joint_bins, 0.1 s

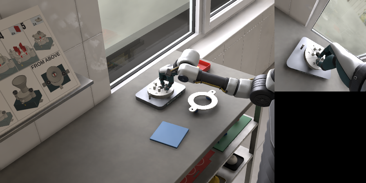R joints 21 14 83 -9 -67 34, 563 -395 58, 10 -5 -99, 83 -55 11, 0, tips 16 37 124, 16 58 125, 7 45 62, -10 43 56, -22 42 51. Torso joints 448. Base. Camera 272 897 972, 26 -78 -57, -96 -26 -8

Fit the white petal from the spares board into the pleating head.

128 128 128 128 128 128 0 126 117 132 127 138 132 128 128 128 128 128 128 128 128 128 128 128 128 128
